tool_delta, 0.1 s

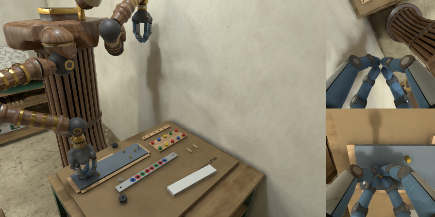R -359 800 786, 0 100 0, 100 0 -2, 5, tips 0 -12 178, 12 0 179, 0 12 178, -12 0 179. L -129 245 1450, 0 100 0, -38 0 -92, 10, tips 0 14 179, 14 0 178, 0 -15 179, -14 1 178. Base. Camera 867, 2 46 89, 100 -4 0

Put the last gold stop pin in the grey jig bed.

R500500502500500500499t500499500i501500500m500501500r499500500 L500500500500500500499i500500500m500500500r500500500 B500500500
